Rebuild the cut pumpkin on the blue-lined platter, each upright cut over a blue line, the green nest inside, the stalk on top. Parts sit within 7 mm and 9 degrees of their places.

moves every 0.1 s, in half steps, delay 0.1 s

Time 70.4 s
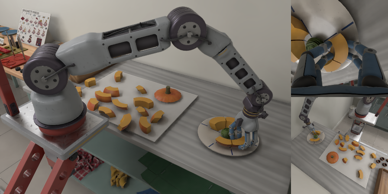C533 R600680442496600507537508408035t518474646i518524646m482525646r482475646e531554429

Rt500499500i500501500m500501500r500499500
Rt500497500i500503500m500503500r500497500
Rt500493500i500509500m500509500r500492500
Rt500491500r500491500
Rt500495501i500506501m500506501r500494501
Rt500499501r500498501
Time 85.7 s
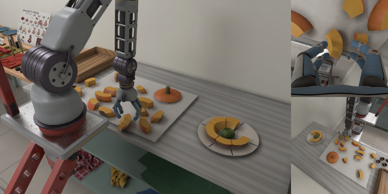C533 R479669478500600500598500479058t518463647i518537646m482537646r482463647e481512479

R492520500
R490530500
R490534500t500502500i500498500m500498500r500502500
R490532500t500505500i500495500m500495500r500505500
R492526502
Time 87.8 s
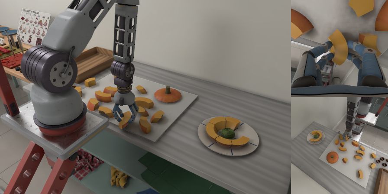C533 R477673478500600500598500479032t518475646i518523645m482523646r482476646e481516483

R568450491500496500500
R594456488500496500500
R604464486500494500500
R612472488500494500500
R614476486500494500500
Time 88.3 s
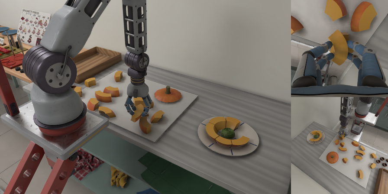C533 R494662476500600500598500482032t518475646i518523645m482523646r482476646e485505467

R616484486500494500500
R614486486500494500500
R614490486500496500500
R614492486500496500500
R616496486500494500500
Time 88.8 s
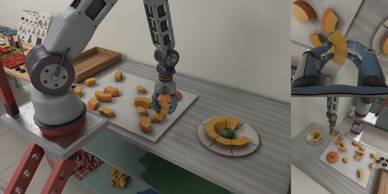C533 R524658472499600500599501487032t518475646i518523645m482523646r482476646e495506455

R616496486500494500500
R614498486500494498500
R614498486500494498500
R614500486500494500500
R616504486500494500500
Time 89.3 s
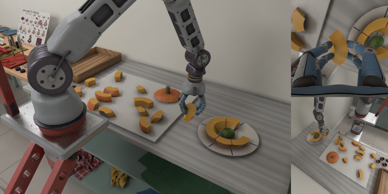C533 R553657469499600500600501492032t518475646i518523645m482523646r482476646e506515449

R616506486
R614508486500496498500
R614510486500494498500
R614512486500494500500t501513495i499486496
R614516486500494500500
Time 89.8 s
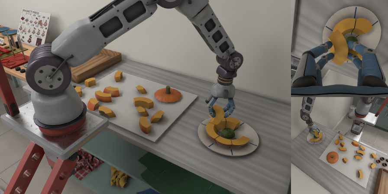C533 R580659465499600500600501496032t518475646i518523645m482523646r482476646e518530445

R612520486500494498500
R608526488500494498500
R598532488500496498500
R568534493500496498500
R540530495
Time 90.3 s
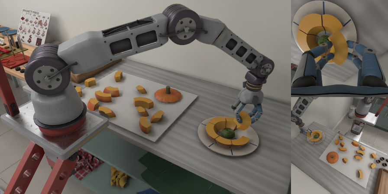C533 R610665462498600500600502502032t518476646i518523645m482523646r482476646e530558442

R518516497
hold
hold
hold
R492506500500500502500
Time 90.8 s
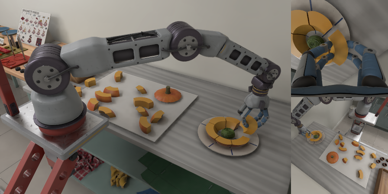C533 R615669461499600500600501503032t518476646i518523645m482523646r482476646e532568441

R486514501498502506500
R486524499498502506500
R490530500
R494530498
R496528500
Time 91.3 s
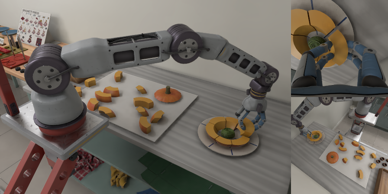C533 R613673461496600499600504502032t518476646i518523645m482523646r482476646e532571442

R498522500
R498514500
R500508500
Rt500510497i500489497m500488496r500513496
Rt500503499i500496499m500496499r500504499
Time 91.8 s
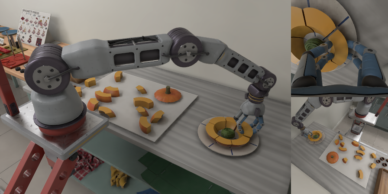C533 R612678461496600499600504502032t518476646i518523645m482524646r482476646e532574442

Rt500499500i500499500m500499500r500499500
Ri500500499m500501500
Rt500499500i500501500r500499500
Rm500501500r500499500
Rt500497500i500502500m500502500r500497500
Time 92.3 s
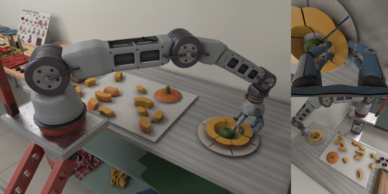C533 R612679461495600499600505502036t518474646i518525646m482526646r482475646e532574442

Rt500493500i500507500m500507500r500492501
Rt501493500i500508500m500507500r500492500
Ri500506500r500495500
Rt500499500r500498500
Ri500501500
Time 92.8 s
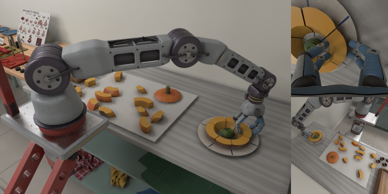C533 R612679461496600499600504502050t519466646i518533646m482532646r482467646e532574442

Ri500500501
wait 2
R504484500
R508468500
R506460502
R494462506t500499500i500501500m500502500r500499500
R467464517
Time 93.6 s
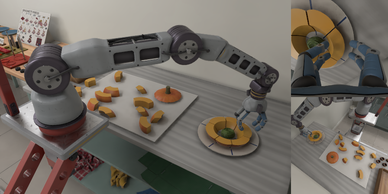C533 R613673461496600499600504502051t518467646i518533647m482533646r482466646e532572442

R439462528500498500500t500498500i500502500r500498500
R413468539500496500500
R400472544
R392478544500496500500
R390482544
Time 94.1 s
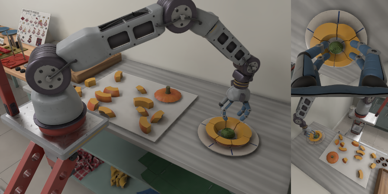C533 R594665469496600499600504504054t518465646i518535647m482535646r482465646e525547446

R390488546500496502500
R392490546
R392490544500498500500
R392492544500496500500
R390494544
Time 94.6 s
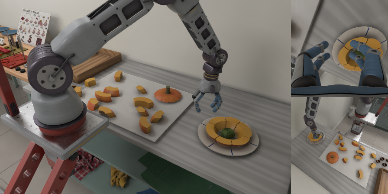C533 R566661481497600499600503507055t518465646i518535647m482535646r482465646e513528455

R390496546500496502500
R390494546
R392496546500496500500
R392498544
R392498544500496500500
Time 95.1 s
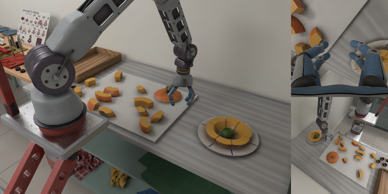C533 R538660492498600499599503510055t518465646i518535647m482535646r482465646e500517464

R390500544
R390500544502496500500
R390500544
R392500546500496500500
R392502546
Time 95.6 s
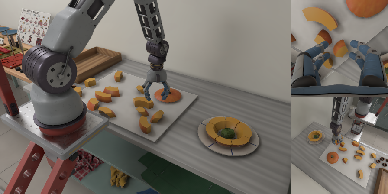C533 R509660503498600499599502513055t518465646i518535647m482535646r482465646e485511474

R392502546500496500500
R392502544
R390504544500496500500
R390504544
R390504544500496500500
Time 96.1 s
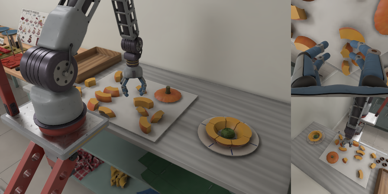C533 R481661515499600499599501516055t518465646i518535647m482535646r482465646e468509485

R392506546502496500500
R392506546
R392508544502498502500
R392508544500496502500
R392508544500496500500
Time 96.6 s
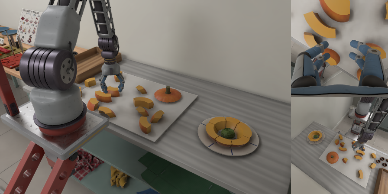C533 R453662526499600500598501518055t518465646i518535647m482535646r482465646e448510494

R390508544500496500500
R390510544
R392512544500496502500
R392512546502496500500
R394514546
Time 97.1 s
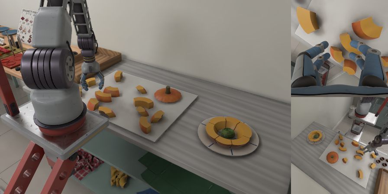C533 R425665537500600499598501522055t518465646i518535647m482535646r482465646e428514500

R395516542502498500500
R403518540500496500500
R425514531
R451510520
R476506509
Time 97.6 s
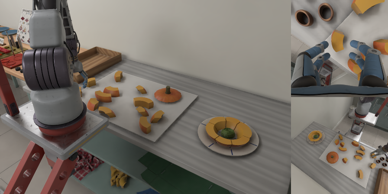C533 R402669547501600499597499524055t518465646i518535647m482535646r482465646e411521504

hold
hold
hold
R502510504
R504522506
R504534506
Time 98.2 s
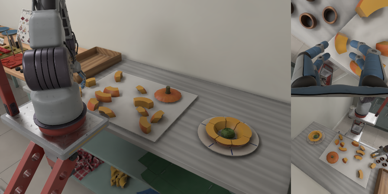C533 R400670548500600500597500524055t518465646i518535647m482535646r482465646e409523505

R502538502t500501500i500498500m500499500r500501500
R500538500t500504500i500495500m500495500r500505500
R500530500
R500518500t500504500i500495500m500495500r500505500
Rt500504500i500495500m500495500r500505500
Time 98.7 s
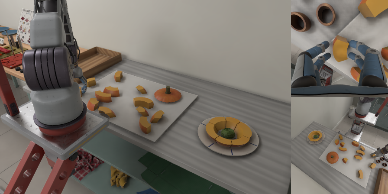C533 R400679548500600500597500524048t518468646i518532647m482532646r482468646e409530509

Rt500504500i500495500m500496500r500504500
Rt500504500i500495500m500496500r500504500
Rt500504500i500495500m500496500r500504500
Rt500504500i500495500m500496500r500501500
Rt500502499i500495498m500496499r500504499
Rt500507498i500487496m500488497r500512497
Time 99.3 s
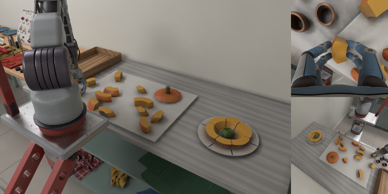C533 R400679548500600500597500524037t518473647i518526647m482526647r482473647e409530509

Rt500513496i500480493m500481494r500520494
Rt500514496m500481494r500521494
R500496500
R500482500
R502468500
